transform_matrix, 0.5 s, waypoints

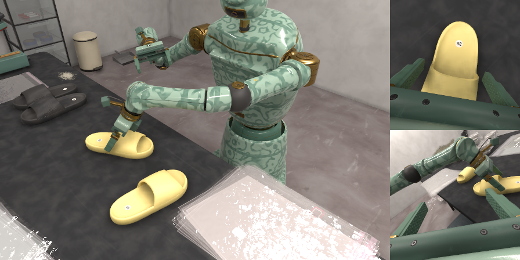R 474 -200 945, 51 84 -19, 82 -54 -19, 110. L 735 -107 796, 28 -46 -84, -83 -56 3, 110. Camera 1128 658 1419, -58 -57 -59, -70 71 0
right matrix: 0.262 0.817 0.515 0.474 0.054 -0.545 0.837 -0.200 0.964 -0.191 -0.186 0.945; gripper: 0.110
left matrix: 0.483 -0.830 0.280 0.735 -0.691 -0.557 -0.461 -0.107 0.539 0.029 -0.842 0.796; gripper: 0.110

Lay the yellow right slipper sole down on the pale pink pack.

right matrix: 0.261 0.817 0.514 0.474 0.053 -0.544 0.837 -0.201 0.964 -0.192 -0.185 0.945
left matrix: 0.481 -0.829 0.287 0.740 -0.689 -0.559 -0.461 -0.111 0.542 0.024 -0.840 0.771
